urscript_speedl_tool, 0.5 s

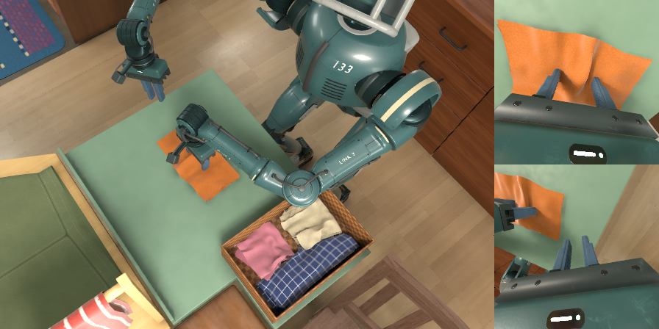R -202 1121 721, 17 96 -22, -90 24 36, 21. L -87 1199 572, 0 100 0, -64 0 77, 60. Base. Camera 1212, 4 91 42, 100 -4 0

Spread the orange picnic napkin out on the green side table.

speedl(in_tool([0.000, 0.000, 0.000, 0.00, 0.00, 0.00]), a=5) # right
rq_move(206) # right
speedl(in_tool([0.000, 0.000, 0.000, 0.00, 0.00, 0.00]), a=5) # left
rq_move(124) # left
set_base([0.000, 0.000, 0.000])
